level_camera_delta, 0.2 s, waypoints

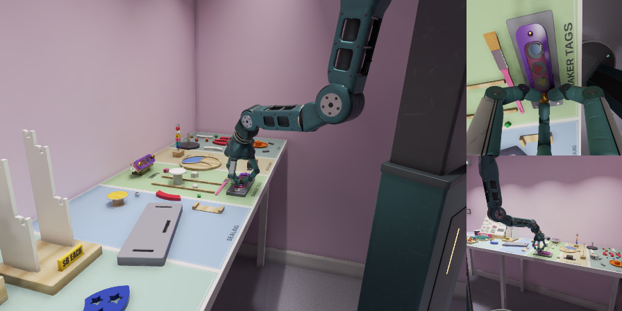R 29 399 974, 1 100 0, 56 0 -83, 12, tips 0 -14 136, 13 7 136, -12 7 136. Base. Camera 428, 1 30 95, 100 -3 0

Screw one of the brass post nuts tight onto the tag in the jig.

R500501499500521500498t500501499i498499499m501499499 B500500500
